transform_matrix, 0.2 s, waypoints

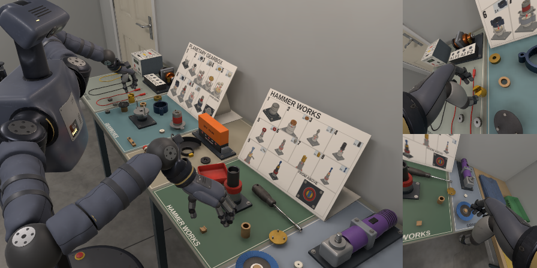R 530 -309 184, 0 0 -100, 100 -9 0, 68, tips 15 5 124, 21 88 125, 4 89 125, -12 88 122, -27 87 110. L 163 712 77, 0 0 -100, -52 -85 0, 38, tips 15 -20 124, 24 -73 126, 6 -73 125, -10 -40 66, -22 -39 59. Base. Camera 508 -972 836, 1 85 -53, 100 -2 -2
right matrix: 0.095 0.996 -0.002 0.530 0.996 -0.095 0.000 -0.309 0.000 -0.002 -1.000 0.184; gripper: 0.068; thumb: 0.015 0.005 0.124; index: 0.021 0.088 0.125; middle: 0.004 0.089 0.125; ring: -0.012 0.088 0.122; little: -0.027 0.087 0.110
left matrix: 0.853 -0.522 0.004 0.163 -0.522 -0.853 -0.001 0.712 0.004 -0.001 -1.000 0.077; gripper: 0.038; thumb: 0.015 -0.020 0.124; index: 0.024 -0.073 0.126; middle: 0.006 -0.073 0.125; ring: -0.010 -0.040 0.066; little: -0.022 -0.039 0.059
base: 0.000 0.000 0.000

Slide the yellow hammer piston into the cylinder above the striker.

right index: 0.021 0.089 0.125; ring: -0.012 0.089 0.122; little: -0.028 0.090 0.108
left matrix: 0.862 -0.507 -0.003 0.164 -0.507 -0.862 0.009 0.710 -0.007 -0.006 -1.000 0.064; index: 0.024 -0.073 0.125; ring: -0.010 -0.040 0.065; little: -0.021 -0.039 0.059
